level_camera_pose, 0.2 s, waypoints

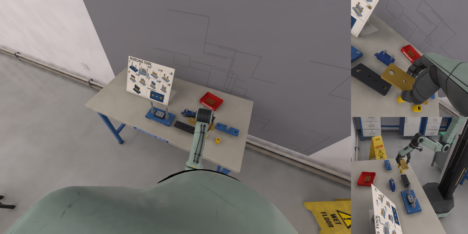R 168 758 507, 1 100 0, 42 0 91, 48, tips 19 22 149, 30 89 150, 9 89 150, -14 52 67. Base. Camera 1713, 0 81 59, 100 0 0
R542689377501600500542500591048t500500500i500500500m500500500r500500500 B500500500

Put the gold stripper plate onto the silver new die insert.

R531686383501600500543500590033t503535491i498482496m499483495
